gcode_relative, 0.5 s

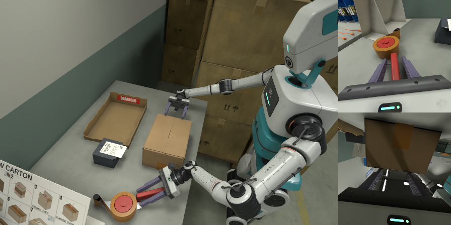R 553 -92 146, -1 100 8, -100 -1 0, 89. L 592 372 22, 74 45 -49, 52 -86 0, 55. Base. Camera 449 847 911, 11 -77 -62, -97 -22 10

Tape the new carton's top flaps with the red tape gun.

T1 G91 G1 X0.0 Y0.0 Z0.0 A0.0 B0.0 C0.0 S89.6
T2 G91 G1 X0.0 Y0.3 Z-0.5 A-0.1 B0.1 C0.0 S15.3
